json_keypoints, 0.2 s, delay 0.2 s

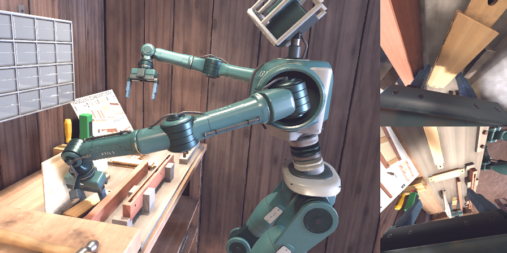R 632 -205 1058, 1 42 -91, -100 3 1, 110. L 607 272 794, 0 -42 -91, 100 -2 0, 61. Base. Camera 145 1108 1279, 19 -95 -24, -98 -20 5
{"right": {"points": [630.7, -255.4, 1166.6, 696.5, -207.3, 1057.2, 566.6, -202.9, 1058.2]}, "left": {"points": [607.1, 323.0, 902.8, 647.5, 271.5, 794.3, 566.1, 272.7, 794.0]}, "base": [0.0, 0.0, 0.000]}

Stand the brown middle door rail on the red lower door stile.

{"right": {"points": [630.8, -255.6, 1166.4, 696.6, -207.4, 1057.0, 566.7, -203.0, 1058.0]}, "left": {"points": [606.6, 323.0, 902.8, 627.4, 272.0, 794.2, 586.0, 272.3, 794.0]}, "base": [0.0, -0.1, 0.000]}
